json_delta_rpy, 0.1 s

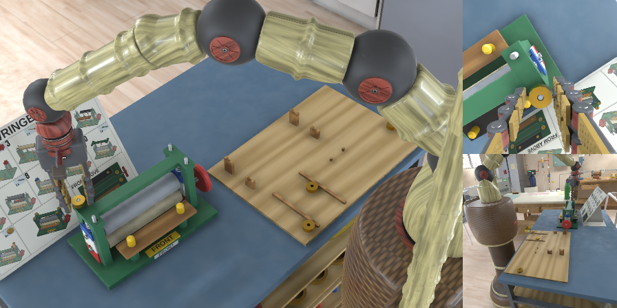R 669 408 1053, 0 0 -100, 54 84 0, 35. Base. Camera -245 782 2110, 52 -47 -71, -70 -71 -4

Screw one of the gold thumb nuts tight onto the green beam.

{"arm": {"position": {"x": 0.1, "y": -0.4, "z": -0.6}, "rotation": {"roll": 0.1, "pitch": 0.1, "yaw": 12.6}}}
